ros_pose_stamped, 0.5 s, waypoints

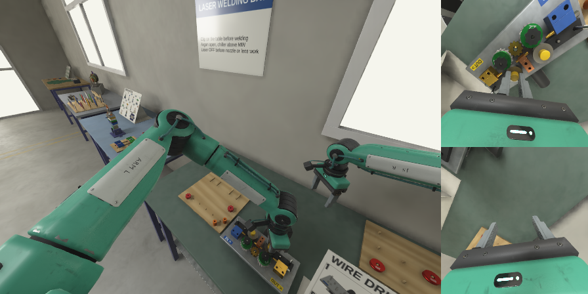R 647 -248 191, 0 0 -100, 93 37 0, 78. L 457 -77 91, -1 -1 -100, 98 22 -1, 17. Base. Camera 143 21 689, 81 22 -55, 26 -96 0
right_pose: {position: {x: 0.6471, y: -0.2479, z: 0.1907}, orientation: {x: 0.563, y: 0.826, z: -0.001, w: 0.002}}
right_gripper: {position: 0.0782}
left_pose: {position: {x: 0.4573, y: -0.0773, z: 0.0907}, orientation: {x: -0.624, y: -0.781, z: 0.007, w: 0.001}}
left_gripper: {position: 0.0175}
base: {forward: 0.0000, left: 0.0000, turn_left: 0.000}

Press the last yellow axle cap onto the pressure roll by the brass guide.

left_pose: {position: {x: 0.4579, y: -0.0774, z: 0.0842}, orientation: {x: -0.624, y: -0.781, z: 0.007, w: 0.001}}
left_gripper: {position: 0.0089}
base: {forward: 0.0000, left: 0.0002, turn_left: 0.000}
